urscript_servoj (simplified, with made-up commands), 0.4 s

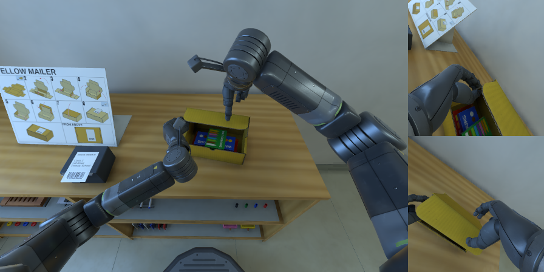R joints 76 23 -59 103 47 -108 67, 504 -75 221, -8 1 -100, 99 -11 -8, 60, tips 15 9 125, 23 84 126, 7 84 126, -10 40 66, -22 39 59. L joints 35 21 -59 112 -28 -85 152, 538 66 133, 84 -44 -31, -43 -90 10, 0, tips 15 -41 124, 23 -52 124, 6 -53 125, -10 -43 56, -22 -42 51. Torso joints 303. Base. Head 0 47. Camera 88 0 571, 66 0 -75, 0 -100 0
right: servoj([1.3319, 0.3999, -1.0261, 1.8016, 0.8136, -1.8799, 1.1733])
right: rq_move(96)
right: set_thumb([0.015, 0.009, 0.125])
right: set_index([0.023, 0.084, 0.126])
right: set_middle([0.007, 0.084, 0.126])
right: set_ring([-0.010, 0.040, 0.066])
right: set_little([-0.022, 0.039, 0.059])
left: servoj([0.6127, 0.3627, -1.0270, 1.9563, -0.4972, -1.4921, 2.6583])
left: rq_move(255)
left: set_thumb([0.015, -0.041, 0.124])
left: set_index([0.023, -0.052, 0.124])
left: set_middle([0.006, -0.053, 0.125])
left: set_ring([-0.010, -0.043, 0.056])
left: set_little([-0.022, -0.042, 0.051])
set_torso([0.303])
set_base([0.000, 0.000, 0.0000])
set_head([-0.0004, 0.8196])

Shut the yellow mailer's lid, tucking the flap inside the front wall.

right: servoj([1.4265, 0.3461, -1.1424, 1.5688, 1.0254, -1.7988, 1.1585])
right: set_thumb([0.015, 0.010, 0.125])
right: set_index([0.024, 0.085, 0.125])
right: set_middle([0.006, 0.085, 0.126])
right: set_little([-0.021, 0.039, 0.058])
left: servoj([0.6120, 0.3662, -1.0262, 1.9579, -0.4909, -1.4860, 2.6583])
left: set_thumb([0.021, -0.082, 0.098])
left: set_index([0.019, -0.036, 0.116])
left: set_middle([0.005, -0.034, 0.113])
